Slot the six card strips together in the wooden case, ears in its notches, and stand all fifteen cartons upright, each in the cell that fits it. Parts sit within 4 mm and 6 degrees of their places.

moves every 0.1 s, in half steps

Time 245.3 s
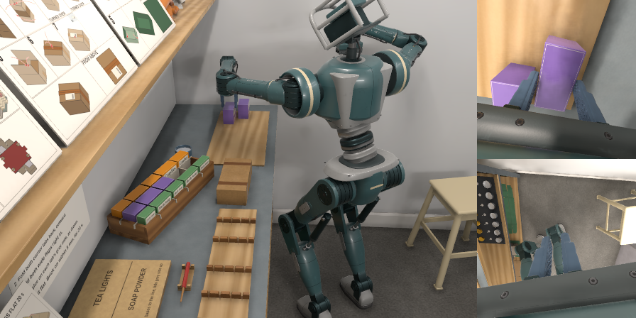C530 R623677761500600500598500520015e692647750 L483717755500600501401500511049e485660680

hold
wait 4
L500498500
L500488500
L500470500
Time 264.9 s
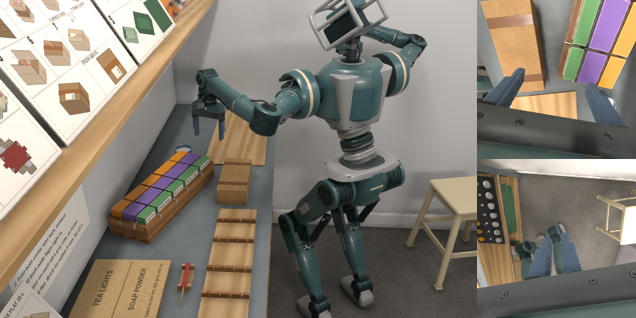C530 R623677761500600500598500520015e692647750 L468687613497600492409501542089e518646562

L441506424477500510500e503490500
L438506421475500512500e499492501
L438504424475500512500
L442502428477500510500
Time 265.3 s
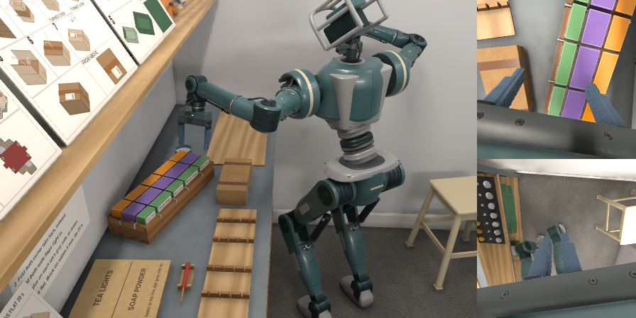C530 R622677761500600500598500520015e692647750 L455688597490596476409501541089e518643563

L449502433481500509500
L462502450486502508500
L477500469491502505500
L488500487494500503500e496504501
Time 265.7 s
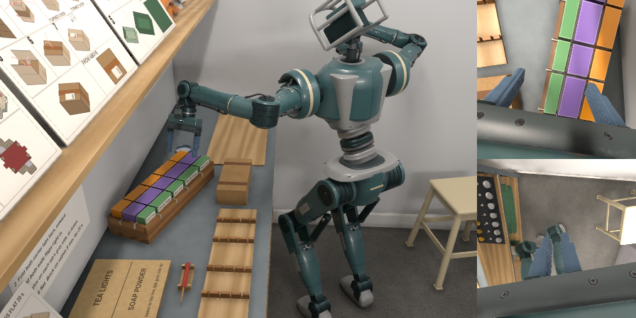C530 R623677761500600500598500520015e692647750 L447688586485593466409501542089e517640563

hold
hold
hold
hold
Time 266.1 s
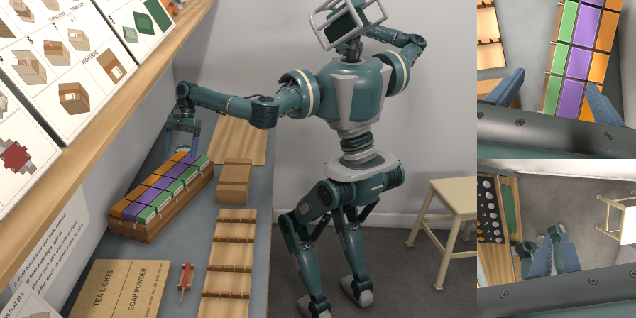C530 R623677761500600500598500520015e692647750 L446688586485592464409501542089e517641563

hold
hold
hold
hold
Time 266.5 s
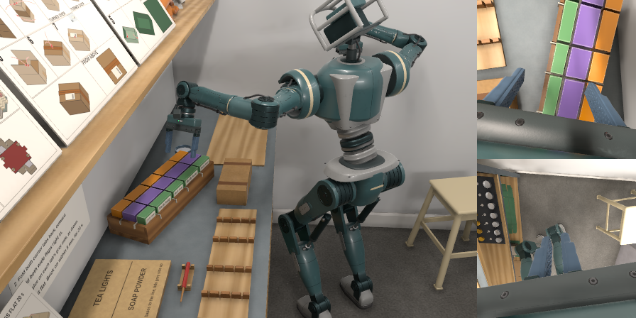C530 R623677761500600500598500520015e692647750 L446688586485592464409501542089e517641563

hold
hold
hold
hold
